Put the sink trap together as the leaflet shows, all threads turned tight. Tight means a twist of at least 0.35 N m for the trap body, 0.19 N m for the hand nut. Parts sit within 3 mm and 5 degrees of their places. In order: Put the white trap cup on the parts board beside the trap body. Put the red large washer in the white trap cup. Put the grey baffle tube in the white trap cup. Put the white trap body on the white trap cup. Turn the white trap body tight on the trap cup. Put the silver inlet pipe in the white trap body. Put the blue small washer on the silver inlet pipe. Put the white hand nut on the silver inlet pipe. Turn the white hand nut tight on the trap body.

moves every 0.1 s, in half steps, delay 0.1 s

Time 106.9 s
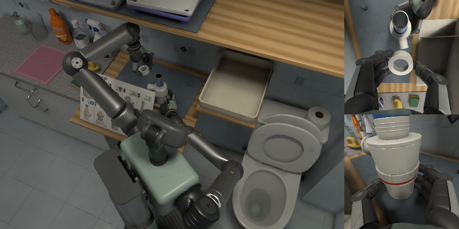C556 R471820497466520592594500535061t500456645i523537646m500534646r477534646e555814380 L454775504517598493458501409048t500532644i523474646m500466647r477474646e393707449

L567484464496468493500
L552494471498482497500
L529498482
hold
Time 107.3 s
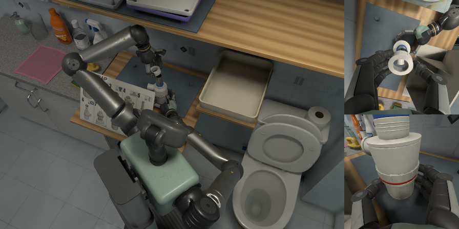C556 R471820497466520592594500535061t500456645i523537646m500534646r477534646e555814380 L467773497521598495478500403048t500532644i523474646m500466647r477474646e392710452

L499498498499500498500
hold
hold
L500498496
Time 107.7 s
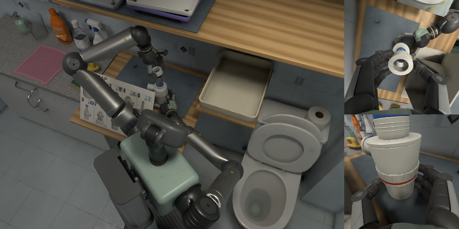C556 R470820497466520592594500535061t500456645i523537646m500534646r477534646e555814380 L467773497522597495478500403048t500532644i523474646m500466647r477474646e392710453

hold
hold
hold
L501502497502500499500
L502508496
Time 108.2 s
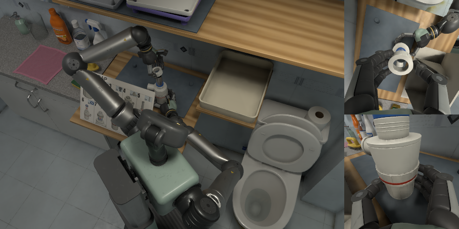C556 R471820497466520592594500535061t500456645i523537646m500534646r477534646e555814380 L467773497522597495478500403048t500532644i523474646m500466647r477474646e392711453

L504510495502500499500
L504508495
L503508493504500500500
L501508495
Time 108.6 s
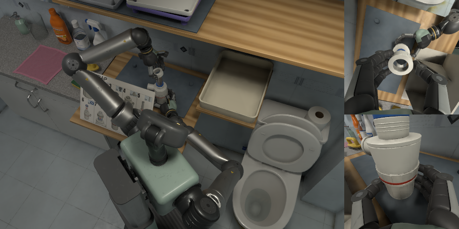C556 R470820497466520592594500535061t500456645i523537646m500534646r477534646e555814380 L468775497522597496478501403048t500532644i523474646m500466647r477474646e390713454

L501508495502500499500
L501510497
L501510497
L500510496
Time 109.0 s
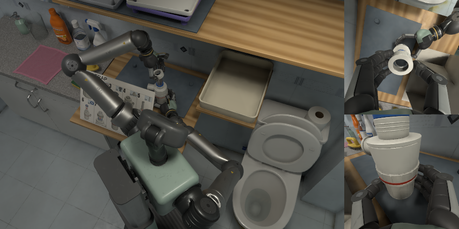C556 R470820497466520592594500535061t500456645i523537646m500534646r477534646e555814380 L468778497523597498478503403048t500532644i523474646m500466647r477474646e389714455

L500510496
L499508498
L499508498
L501506497
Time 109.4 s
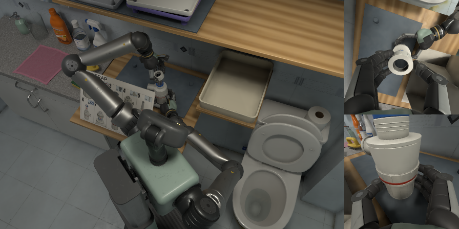C556 R470820497466520592594500535061t500456645i523537646m500534646r477534646e555814380 L468780497523597498478503403048t500532644i523474646m500466647r477474646e389716455

hold
L502500496t500491499i500503499
L504498495501500502500
L506498494501500506500
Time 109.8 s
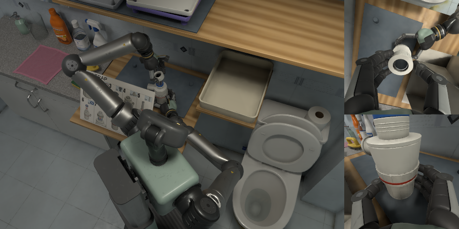C556 R470820497466520592594500535061t500456645i523537646m500534646r477534646e555814380 L469781496523597498478503403048t500532645i523474646m500466647r477474646e389716456

L506500494503500512500
L507500496504500518500
L505500497505500523500
L504502495506500525500
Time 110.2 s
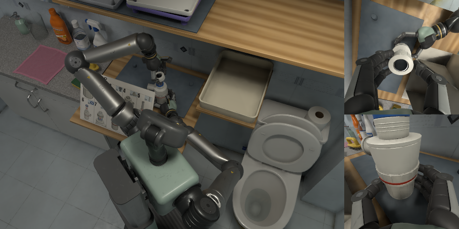C556 R471820497466520592594500535061t500456645i523537646m500534646r477534646e555814380 L470781496512599500477503403048t500532645i523475646m500467647r477474646e397708457

L502504496505500520500
L498506497
L496508498
L496510498
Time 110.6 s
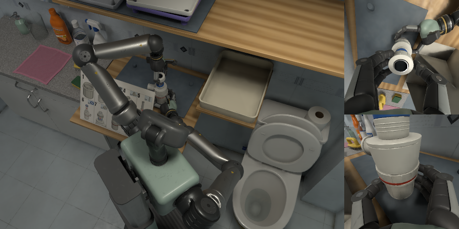C556 R471820497466520592594500535061t500456645i523537646m500534646r477534646e555814380 L470783496501600503477503403048t500532645i523475646m500467647r477474646e403704458

L498510497
L501510497
L499510498e504500502
L498510497
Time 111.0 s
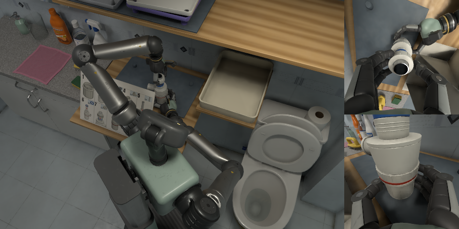C556 R471820497466520592594500535061t500456645i523537646m500534646r477534646e555814380 L470786496501600502477503403048t500532645i523475646m500467647r477474646e402705459

L498508497
L498508497
L499510498
L499510498
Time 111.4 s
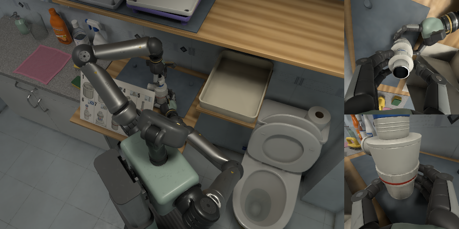C556 R471820497466520592594500535061t500456645i523537646m500534646r477534646e555814380 L469788496501600502477503403048t500532645i523475646m500467647r477474646e402706459

L498510497
L500508496
Rt500529495m500485497r500485497 L501508497
L499510498
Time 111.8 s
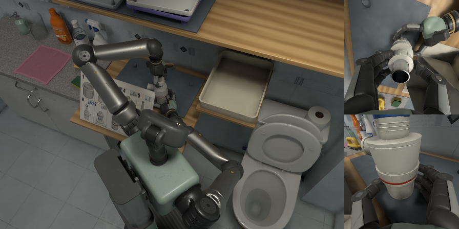C556 R470820497466520592594500535061t500456645i523537646m500534646r477534646e555814380 L469790496501600502477503403048t500532645i523475646m500467647r477474646e402707461

L499510498
L498508497
L500508496
L500508496
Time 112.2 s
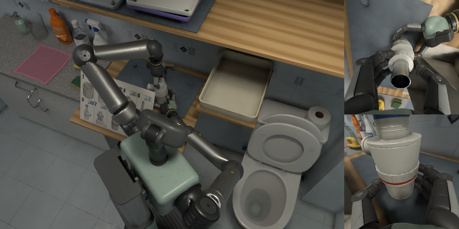C556 R471820497466520592594500535061t500456645i523537646m500534646r477534646e555814380 L469793496501600502477503403048t500532645i523475646m500467647r477474646e401709462

L501506497
hold
hold
L499498498501544502500
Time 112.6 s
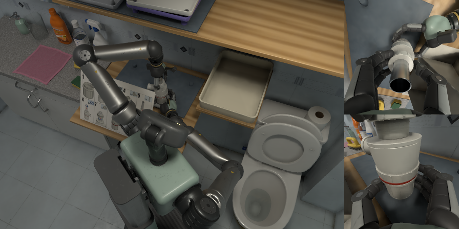C556 R471820497466520592594500535061t500456645i523537646m500534646r477534646e555814380 L469794496501600502477503403048t500532645i523475646m500467647r477474646e401709462

L497498499503590501500
L496498498502608499500
L496498498502610499500e503490489
L499500498503610501500
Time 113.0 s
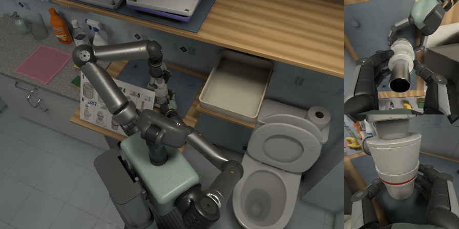C556 R470820497466520592594500535061t500456645i523537646m500534646r477534646e555814380 L469794496503600502424503435048t500532645i523475646m500467647r477474646e401707460

L500500500501610502500e502504508
L499498498500612500500
L500500500500610500500
L499498498503610501500
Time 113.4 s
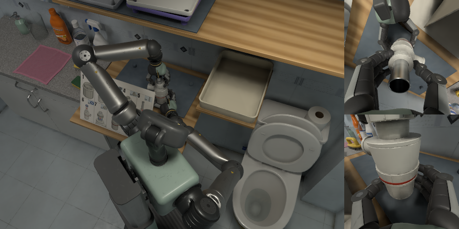C556 R471820497466520592594500535061t500456645i523537646m500534646r477534646e555814380 L469794497503600499401503512048t500532645i523475646m500467647r477474646e402707460

L501498497502612499500e506502510
L502500499500610500500e504510518
L502500499500610500500
L501498497502612499500
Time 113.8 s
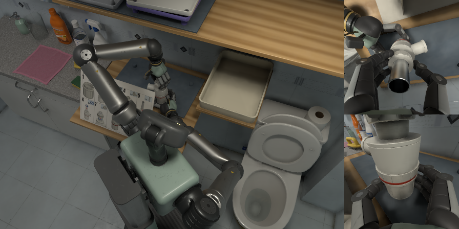C556 R471820497466520592594500535061t500456645i523537647m500534646r477534646e555814380 L469795497502600497441503581048t500532645i523475646m500467647r477474646e403706461

L502498496502610499500e508502509
L501498497501610502500
L501500497501610502500
L501498495500610500500e513492502
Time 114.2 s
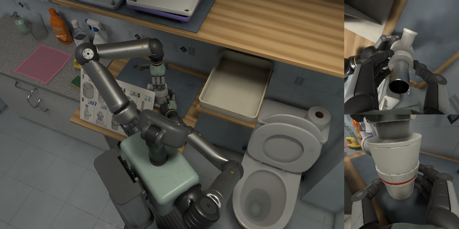C556 R470820497466520592594500535061t500456645i523537647m500534646r477534646e555814380 L469795497499600497520503598048t500532645i523475646m500467647r477474646e406705461

L501498495500610500500e504508514
L501500497500612500500
L500500496500610500500
L500498493501610502500e501504506
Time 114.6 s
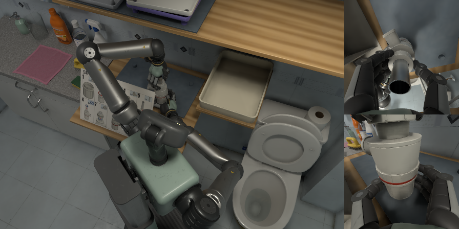C556 R470820497466520592594500535061t500456645i523537647m500534646r477534646e555814380 L470795497498600498585503552048t500532645i523475646m500467647r477474646e406704461

L501498495501612502500
L501500497500610500500
L498500497500610500500e500494493
L499498494502612499500e488512507
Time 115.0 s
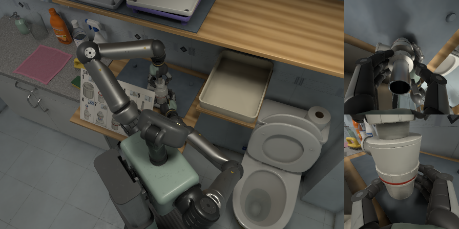C556 R471820497466520592594500535061t500456645i523537647m500534646r477534646e555814380 L470795497497600500596503473048t500532645i523475646m500467647r477474646e406704461

L497498495503612501500e487516510
L498500497501610502500
L500500496501604502500
L500498496500564500500
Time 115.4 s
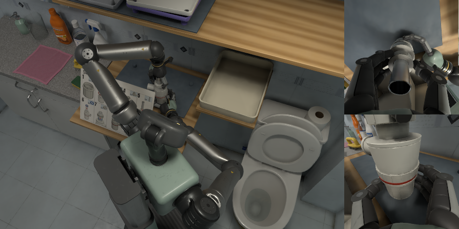C556 R471820497466520592594500535061t500456645i523537647m500534646r477534646e555814380 L470795496498600502545503411048t500532645i523475646m500467647r477474646e404705461

hold
hold
hold
Lt500492499i500501500m500509499
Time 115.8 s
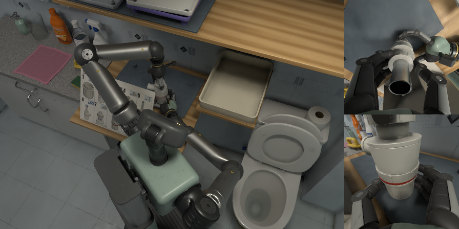C556 R471820497466520592594500535061t500456645i523537647m500534646r477534646e555814380 L469795496499600502528502404048t500532645i523475646m500467647r477474646e404705460

L499498498502502499500t500497500m500503500r500501500
Lt500501500i500499500m500499500r500499500
L500498496500494500500
L501500497500456500500t500501500i500499500m500499500r500498500
